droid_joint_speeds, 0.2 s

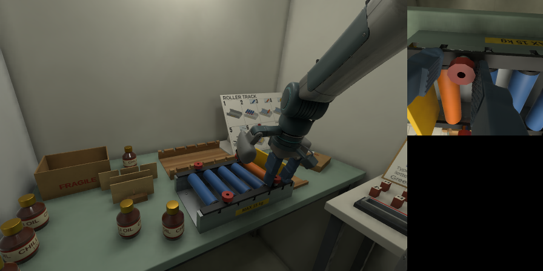R joints 32 -6 132 7 41 -21, 362 -184 76, 24 -6 -97, 27 96 1, 38. Torso joints 22. Base. Camera 60 212 377, 82 -46 -34, -48 -88 3

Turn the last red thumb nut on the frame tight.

[0.10, 0.08, -0.10, 0.19, 0.29, -1.52, 0.51, 0.000, 0.000, 0.000, 0.00]
